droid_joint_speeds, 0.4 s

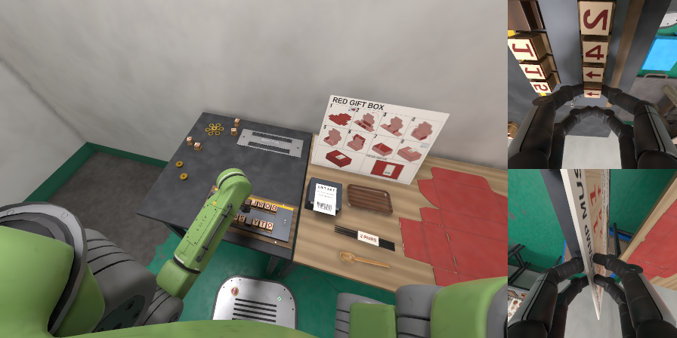R joints 101 -5 95 47 114 152 5, -18 -672 1117, -10 -36 -93, 98 14 -16, 0, tips 18 -7 146, 18 7 146, -18 7 146, -18 -6 146. L joints -21 -58 89 72 27 -132 57, 360 183 872, 8 35 -93, -99 13 -3, 18, tips 18 17 146, 18 -17 146, -18 -6 143, -18 6 143. Torso joints 703. Base. Head 8 55. Camera 101 7 1539, 57 8 -82, 14 -99 0

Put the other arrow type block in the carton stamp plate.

[0.00, 0.00, 0.00, 0.00, 0.00, 0.00, 0.00, 1.00, 0.000, 0.000, 0.000, 0.000, 0.000, 0.000, 0.000, 0.000, 0.000, 0.000, 0.000, 0.000, -0.09, 0.13, 0.05, -0.24, 0.01, -0.15, 0.15, 0.97, 0.000, 0.000, 0.000, 0.000, 0.000, 0.000, 0.000, 0.000, 0.000, 0.000, 0.000, 0.000, 0.000, 0.000, 0.000, 0.000, 0.00, 0.00]
